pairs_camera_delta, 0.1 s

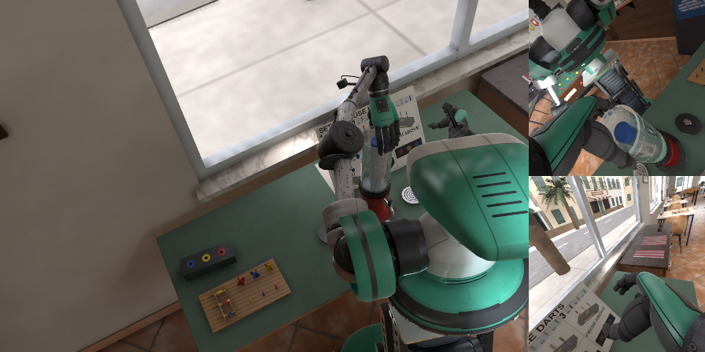R 585 -189 1546, -33 -8 94, 81 -53 24, 63, tips 15 8 124, 24 85 126, 7 86 125, -10 40 66, -22 39 59. L 347 -116 1427, 15 62 77, -13 -76 64, 93, tips 17 7 124, 21 -103 125, 4 -98 126, -12 -97 122, -28 -97 106. Base. Camera 2325, -15 -60 -79

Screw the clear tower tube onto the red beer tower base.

R: position x=+1 y=+1 z=+1 rotation rx=-0.1 ry=-0.1 rz=+0.0 grip=+1 thumb thumb_x=+0 thumb_y=+0 thumb_z=+0 middle middle_x=+0 middle_y=+0 middle_z=+0 ring ring_x=+0 ring_y=+0 ring_z=+0 little little_x=+1 little_y=+1 little_z=-1 | L: position x=+5 y=+5 z=+4 rotation rx=+2.5 ry=+9.6 rz=+12.7 grip=-15 thumb thumb_x=+1 thumb_y=-52 thumb_z=-1 index index_x=-1 index_y=+26 index_z=+4 middle middle_x=+0 middle_y=+16 middle_z=-2 ring ring_x=+0 ring_y=+0 ring_z=+0 little little_x=+0 little_y=-1 little_z=+0 | base forward=+0 left=+0 turn_left=+0.0
